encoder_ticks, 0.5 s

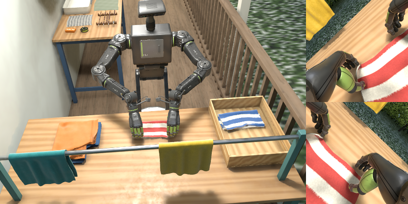R joints 78 29 -90 75 57 -53 48, 632 -112 850, -3 5 -100, 99 17 -2, 52, tips 15 13 125, 21 80 125, 4 80 125, -12 81 121, -28 83 109. L joints 79 23 -91 72 57 -54 51, 635 72 849, -3 -6 -100, -98 17 2, 52, tips 15 -13 124, 21 -81 126, 4 -80 125, -13 -81 122, -28 -82 109. Torso joints 391. Base. Camera 1801 -61 2119, -75 2 -66, 6 100 -3
2940,2373,1023,2906,2701,1444,2597,52,15,13,125,21,80,125,4,80,125,-12,81,121,-28,83,109,2949,2307,1009,2865,2699,1438,2627,52,15,-13,124,21,-81,126,4,-80,125,-13,-81,122,-28,-82,109,391,0,0,2048

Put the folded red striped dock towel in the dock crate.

2939,2370,1025,2892,2707,1449,2586,50,15,14,125,21,79,125,4,79,125,-12,80,121,-28,82,109,2949,2291,1013,2832,2709,1443,2608,60,15,-9,124,21,-85,125,4,-84,125,-13,-85,122,-28,-86,109,391,0,0,2048
